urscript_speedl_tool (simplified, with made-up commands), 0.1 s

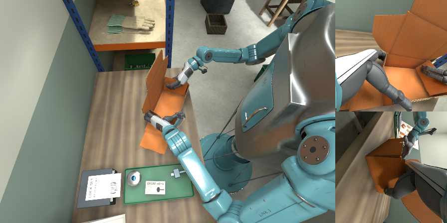R 29 639 528, -72 68 14, -30 -13 -95, 19, tips 15 31 123, 21 67 125, 4 63 125. L 0 628 352, 26 52 81, 96 -19 -19, 96, tips 21 30 112, 21 -120 114, 4 -123 114. Base. Camera 684, 2 87 49, 100 -2 0

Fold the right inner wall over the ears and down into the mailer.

right: speedl(in_tool([-0.003, -0.014, 0.019, 0.01, -0.20, 0.01]), a=5)
right: rq_move(248)
right: set_thumb([0.000, 0.017, -0.005])
right: set_index([0.002, -0.020, -0.003])
right: set_middle([0.000, 0.000, 0.000])
left: speedl(in_tool([-0.011, -0.004, 0.005, 0.05, -0.02, 0.06]), a=5)
left: rq_move(0)
left: set_thumb([0.001, 0.019, -0.011])
left: set_index([0.001, -0.014, -0.003])
left: set_middle([0.000, 0.000, 0.000])
set_base([0.000, 0.000, 0.00])
